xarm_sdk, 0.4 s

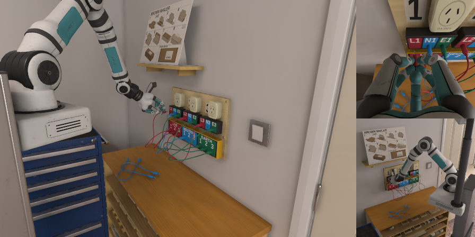R 697 36 310, 72 -34 -61, -69 -33 -64, 16, tips 0 -18 147, 17 -5 147, 4 9 145, 12 -17 93, -10 -1 144. Camera -250 -697 593, 81 53 -26, 55 -84 2
arm.set_servo_cartesian([697.2, 36.4, 310.2, -133.4, -28.0, -91.3])
arm.set_gripper_position(87)
arm.move_thumb(0.0, -17.9, 146.7)
arm.move_index(17.5, -5.4, 146.7)
arm.move_middle(3.6, 8.9, 144.7)
arm.move_ring(12.4, -16.7, 93.4)
arm.move_little(-10.4, -0.8, 144.2)

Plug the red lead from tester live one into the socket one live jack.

arm.set_servo_cartesian([702.2, 34.3, 306.7, -133.1, -27.8, -91.5])
arm.set_gripper_position(70)
arm.move_thumb(0.0, -18.0, 146.7)
arm.move_index(17.4, -5.3, 146.7)
arm.move_middle(-2.6, 3.4, 140.0)
arm.move_ring(12.5, -16.8, 93.4)
arm.move_little(-3.0, 4.4, 138.9)
